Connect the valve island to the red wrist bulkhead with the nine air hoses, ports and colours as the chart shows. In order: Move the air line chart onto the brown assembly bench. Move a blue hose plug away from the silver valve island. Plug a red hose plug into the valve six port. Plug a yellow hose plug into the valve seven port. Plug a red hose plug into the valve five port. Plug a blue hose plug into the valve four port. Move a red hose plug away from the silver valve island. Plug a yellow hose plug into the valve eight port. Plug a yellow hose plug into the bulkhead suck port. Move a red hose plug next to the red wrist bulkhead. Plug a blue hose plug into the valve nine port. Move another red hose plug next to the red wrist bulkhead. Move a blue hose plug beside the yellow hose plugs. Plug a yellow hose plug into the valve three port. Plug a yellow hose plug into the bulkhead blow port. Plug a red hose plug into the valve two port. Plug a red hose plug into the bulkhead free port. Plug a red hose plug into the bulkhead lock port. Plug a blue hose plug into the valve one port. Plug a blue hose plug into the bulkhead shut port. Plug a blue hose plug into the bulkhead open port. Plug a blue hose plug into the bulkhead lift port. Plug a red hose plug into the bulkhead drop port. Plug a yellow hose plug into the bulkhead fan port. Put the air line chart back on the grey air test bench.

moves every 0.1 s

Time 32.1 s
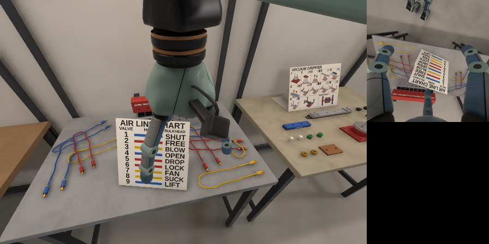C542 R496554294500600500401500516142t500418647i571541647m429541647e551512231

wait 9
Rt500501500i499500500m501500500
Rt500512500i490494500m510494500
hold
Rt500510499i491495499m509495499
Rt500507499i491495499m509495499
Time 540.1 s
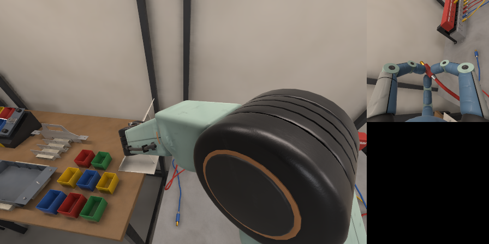C542 R513593354579524557481597486014t500486632i514507631m486507632e515530268

Rt500502499i485497489m516495488
hold
Rm516496489
Ri485497490
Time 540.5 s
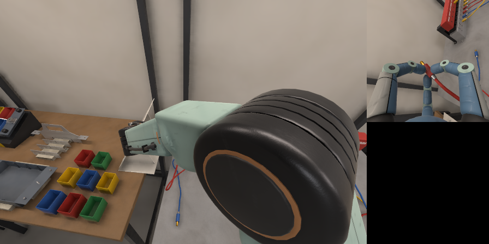C542 R513593354579524557481597486014t500487631i514507631m486507631e515530268

hold
Ri484497489
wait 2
Ri485497490
B500498500
B499495500
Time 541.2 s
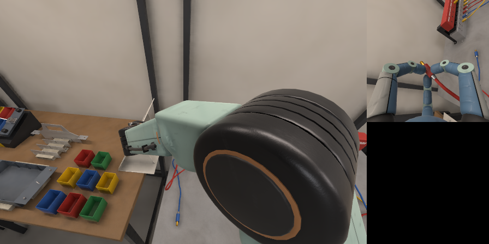C542 R513593354579524557481597486014t500487631i514507631m486507631e515530268

Ri484497489 B498491500
B498487500
B497483500
Ri485497490 B496479500
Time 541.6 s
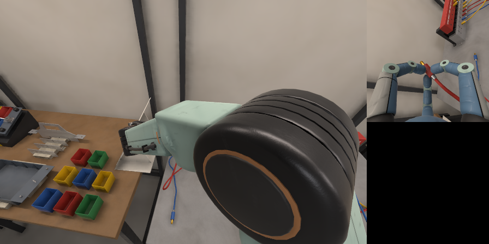C542 R513593354579524557481597486014t500487631i514507631m486507632e514530268

B496476500
R501499499 B496473500
Ri484497489m516496488 B495470500
B494469500
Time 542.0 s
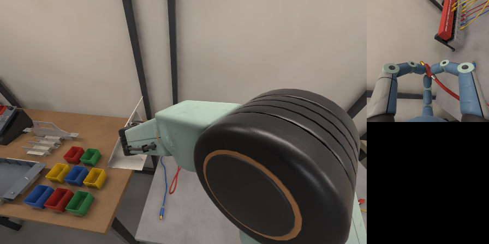C542 R513593354579524557481597486014t500487631i514507631m486507631e513530269

B494466500
Ri485497490m516496489 B494465500
B494464500
B494463500
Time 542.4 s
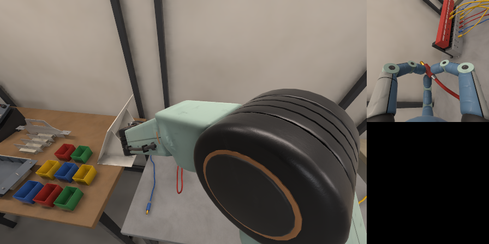C542 R513593354579524557481597486014t500487631i514507631m486507631e513530269

Ri484497489m516496488 B494462500
B493462499
B493463499
B494465500
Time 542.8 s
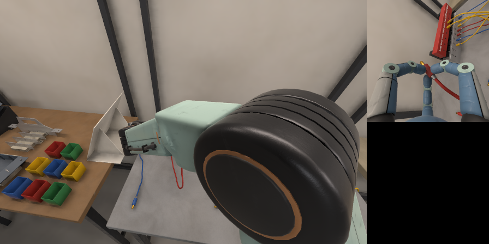C542 R513593354579524557481597486014t500487631i514507631m486507631e514530268

B495466500
B495468500
B495470500
B495472500
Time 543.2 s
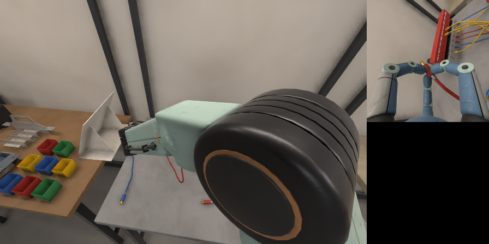C542 R513593354579524557481597486014t500487631i514507631m486507631e514530268

Rt500502500 B495475500
B496479500
Ri485497490 B497483500
Rm516496489 B498487500
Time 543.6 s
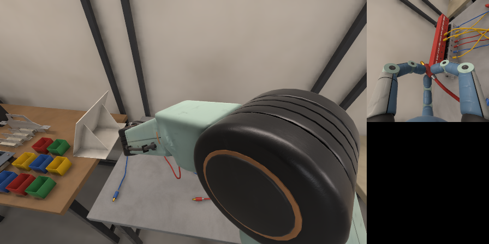C542 R513593354579524557481597486014t500487632i514507631m486507631e514530268

B499490500
Rm516497489 B499494500
Rt500501500i486498491
Rm515497490
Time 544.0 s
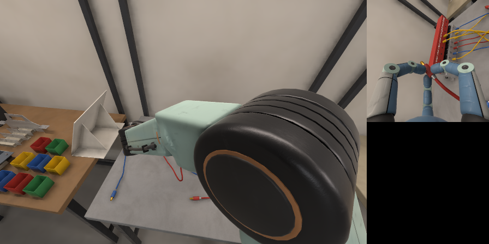C542 R513593354579524557481597486014t500487632i514507631m486508631e514530268

hold
hold
hold
hold
